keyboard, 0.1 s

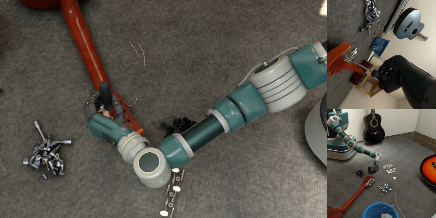R -70 842 456, -4 18 98, -100 5 -5, 19, tips 4 28 123, 22 61 125, 3 63 126, -13 64 123, -27 63 109. Camera 1004, 7 88 46, 100 -8 0

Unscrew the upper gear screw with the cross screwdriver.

> a1 f1 x15
